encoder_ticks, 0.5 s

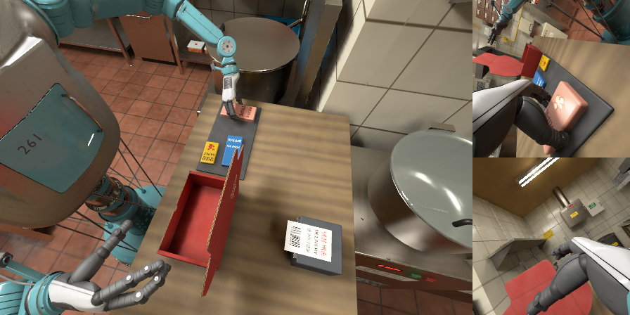R joints -10 34 -3 135 34 -13 72, 435 -170 273, 47 88 -7, 85 -43 32, 96, tips 15 -12 123, 21 106 124, 4 106 125. L joints 68 70 -94 80 140 -42 -124, 470 392 28, 41 -1 -91, 1 100 -1, 67, tips 15 -5 124, 21 -88 125, 4 -88 126. Torso joints 365. Camera 605 -188 649, -12 50 -85, 97 23 -1
1929,2429,2014,3580,2434,1895,2870,96,15,-12,123,21,106,124,4,106,125,2823,2847,975,2953,3637,1568,641,67,15,-5,124,21,-88,125,4,-88,126,365

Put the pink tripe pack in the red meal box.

1928,2430,2015,3580,2434,1896,2870,96,15,-12,123,21,106,124,4,106,125,2843,2862,977,2975,3616,1559,672,51,15,-18,124,21,-80,125,4,-83,125,365
